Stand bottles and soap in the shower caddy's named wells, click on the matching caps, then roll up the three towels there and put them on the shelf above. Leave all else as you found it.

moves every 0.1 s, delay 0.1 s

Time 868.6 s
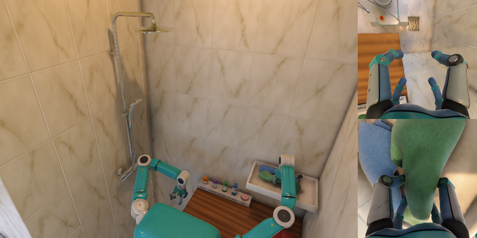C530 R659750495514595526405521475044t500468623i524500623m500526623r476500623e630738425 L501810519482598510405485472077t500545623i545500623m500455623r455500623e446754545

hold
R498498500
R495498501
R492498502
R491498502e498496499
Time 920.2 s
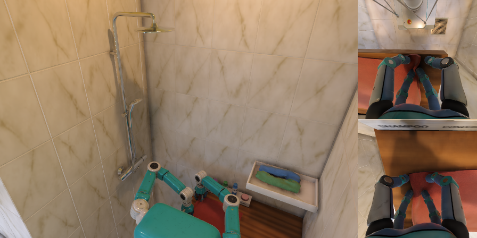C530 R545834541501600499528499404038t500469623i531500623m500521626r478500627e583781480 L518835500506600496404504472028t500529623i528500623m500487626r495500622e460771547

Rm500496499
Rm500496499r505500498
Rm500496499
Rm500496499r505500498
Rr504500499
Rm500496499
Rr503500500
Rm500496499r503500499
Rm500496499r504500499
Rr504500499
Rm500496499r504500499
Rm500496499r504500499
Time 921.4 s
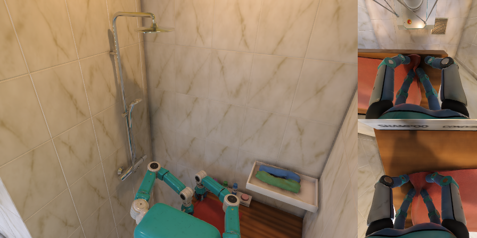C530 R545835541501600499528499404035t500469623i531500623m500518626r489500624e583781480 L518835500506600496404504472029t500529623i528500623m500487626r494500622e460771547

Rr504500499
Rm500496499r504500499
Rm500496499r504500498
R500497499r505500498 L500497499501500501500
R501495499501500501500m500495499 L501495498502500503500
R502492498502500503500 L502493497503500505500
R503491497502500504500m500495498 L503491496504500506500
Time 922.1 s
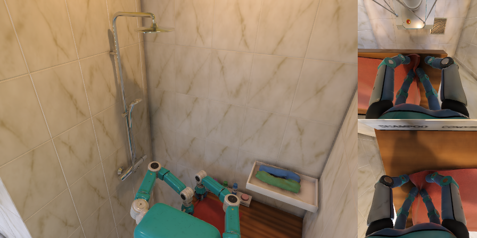C530 R545834541500600500528500404032t500469623i531500623m500515626r494500622e585780480 L519834500503600498404502472028t500529623i528500623m500487626r494500622e463769546

R504491497503500506500m500495498r502500499 L505492495504500508500
R506493496504500508500m500495498 L507493495505500509500
R509495495504500508500 L508495494505500509500
R509496494504500508500 L509497494505500509500
R509497494505500509500 L509499494505500510500
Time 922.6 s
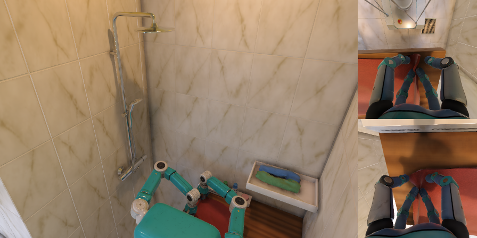C530 R548831539488599507527510404032t500469623i531500623m500514625r495500622e597782476 L522831498488599507404490472028t500529623i528500623m500487626r494500623e477765541

R510499494505500510500 L509500494506500510500
R510500494505500510500 L509500494505500509500
R508501495505500509500 L508501494505500509500
R508502495504500508500 L508503494504500508500m500507497
R508503495504500507500 L508503494504500506500
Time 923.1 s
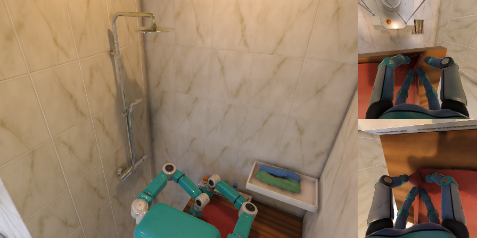C530 R553831536472594516524524406032t500469623i531500623m500514625r495500622e609789468 L526832495470594516408476471027t500529623i528500623m500488626r494500623e491765533

R506502496503500506500 L506502496503500505500
R504501497502500504500 L503502497502500503500
L501501498501500502500
hold
hold
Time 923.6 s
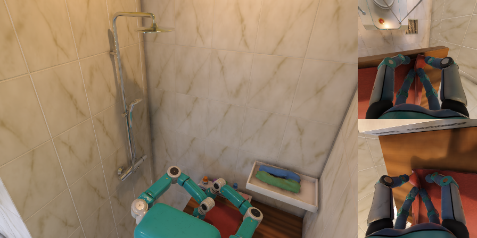C530 R555833535465591520522529407031t500469623i531500623m500514625r495500622e613792465 L528833494464591520409471469027t500529623i528500623m500488625r493500623e495766529

hold
hold
hold
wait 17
R503499498499500498500t500502500i497500500m500510498r484500501 L503498498499500497500t500498500i498500500m500491498r485500500
R505499497498500495500t500494500i506500500m500528496r461500499 L505498497497500494500t500506500i506500500m500472496r466500498
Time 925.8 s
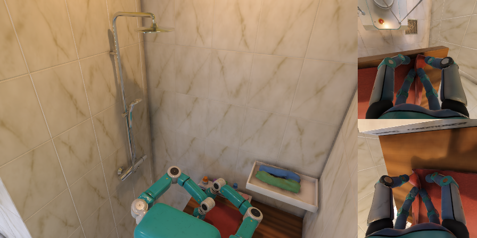C530 R556833535467592519523527406034t500470623i530500623m500517624r488500622e613791465 L530833493467592518409473470029t500528623i528500623m500485624r488500623e495766529

R506499496496500493500t500492500i508500500m500531495r457500498 L506499496496500493500t500509500i509500500m500467494r460500496e495498504
R506499495496500492500m500519499r476500500 L507499496496500492500m500479498r477500499
R507499495496500491500m500505501r494500501 L507499495496500492500m500493501r494500501
R508499495496500491500r503500502 L507500495496500492500m500501502r503500502
R507500496495500492500r504500501 L507499496496500492500
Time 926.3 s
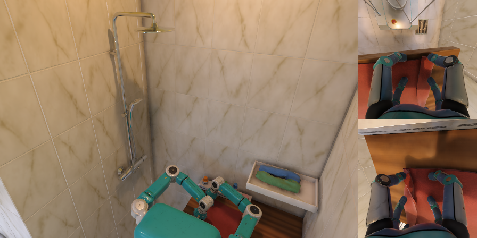C530 R560833533479597512526517405065t500462623i538500623m500540623r459500623e611787467 L533833491479597512406483471063t500537623i537500623m500461623r460500623e492766532

R506499496496500492500 L506499496496500492500
R505499496497500493500 L505499496496500493500m500501500
R503499497497500495500 L503499497497500495500r501500500
R502499498 L502499498
hold
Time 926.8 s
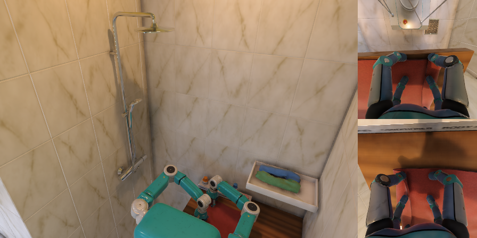C530 R563833531489599506527509404064t500461623i539500623m500539623r461500623e609784469 L536834490489599506404491472061t500537623i537500623m500462623r463500623e489767534

R500499499
hold
L499499499500500499500
R501499498499500498500 L501499499499500498500
R503500497499500496500 L502499498498500497500
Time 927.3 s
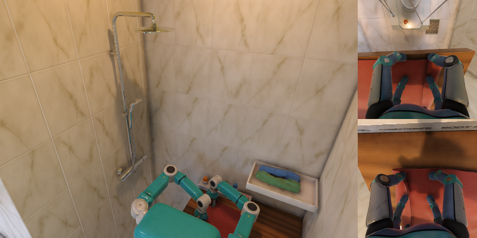C530 R563833531490599505527508404064t500461623i539500623m500539623r461500623e609784469 L536834490490599505404492472061t500537623i537500623m500462623r463500623e489768534

R503500497499500497500 L502500498498500497500
R504500497499500498500 L502500498499500497500
R504499498499500498500 L502500498499500498500
R503499498499500498500 L502499498499500498500
R501499498499500498500
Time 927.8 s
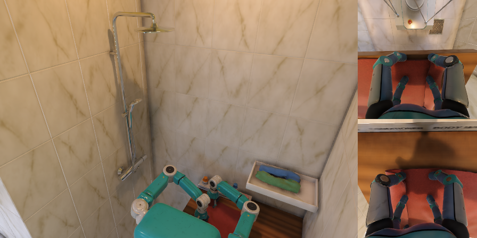C530 R565834530495600503527504404064t500461623i539500623m500539623r461500623e609783469 L538834489495600502404496472061t500537623i537500623m500462623r463500623e488769535

hold
L500499499
hold
Rt500504500i496500500m500496500r504500500 Lt500496500i496500500m500504500r504500500
R500495499t500508500i492500500m500492500r508500500 L499496499t500495500i495500500m500510500r505500500
R499492499t500504499i494500499m500494499r507500499 L499493499500500499500t500495500i495500500m500505500
R499488500499500499500t500508498i488500497m500488497r512500497 L499489500t500495500i495500500m500504500r505500500
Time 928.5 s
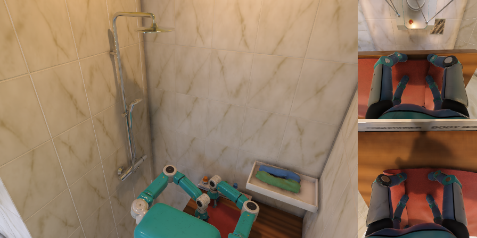C530 R565833529496600503527504404054t500467623i534500623m500534623r466500623e609782469 L538834489495600502404496472052t500533623i534500623m500468623r466500623e487768535

R497486501499500498500t500510497i485500496m500485496r515500496 L498487501499500498500t500495500i495500500m500504500r505500500
R493487503498500496500t500501501i499500501m500499501r501500501 L495487503498500497500t500499500i499500500m500501500r501500500
R490490505498500495500t500498502i502500502m500502502r498500502 L491490505497500496500t500494498i491500498m500509498r508500498
R488493506497500495500t500502500i498500500m500498500r503500500 L488492507497500495500t500499500i498500500m500501500r502500500
R487494506497500495500t500501500i499500500m500499500r501500500 L488493507498500495500t500495498i493500498m500506498r506500498
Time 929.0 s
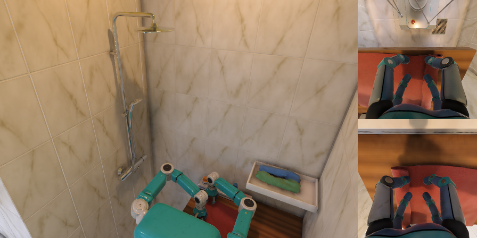C530 R562828531501600500527499404042t500471623i527500622m500527623r473500623e602777473 L535828491501600499404500472040t500527622i527500622m500474622r473500622e480766539

R486496506498500495500t500504498i494500498m500494498r506500498 L488496507498500495500t500501501i502500501m500498501r499500501
R486498506498500495500t500499501i503500501m500503501r496500501 L488498507497500495500
R487500507498500495500 L487500507497500496500
R487501507498500496500 L488501506498500496500
R489501505499500497500 L490501504499500497500
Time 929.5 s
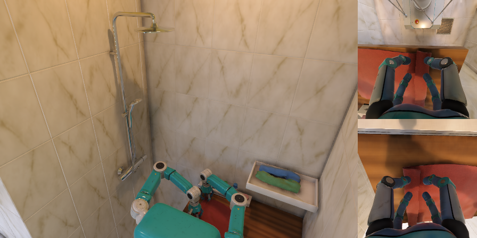C530 R556827535510599495527492404040t500473623i526500622m500526623r474500623e589776479 L529828495509599494404507472041t500527623i527500623m500473623r473500623e468768544

R492500502 L493501503
hold
R499499500500500500500 L499499500500500500500
hold
hold
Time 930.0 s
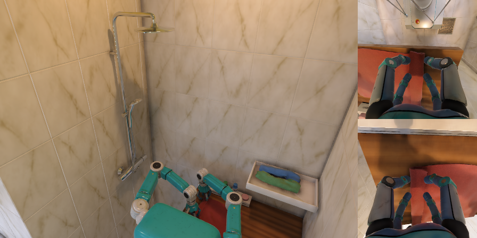C530 R553828537512599494527491404041t500472623i527500623m500527623r472500623e586776480 L527828496512599493404509472041t500527623i528500623m500473623r473500623e465769545

R499501500 L499501499
R498503500 L499503500
R496506501 L498506500
R496508501 L498509500
R498510500 L498510500
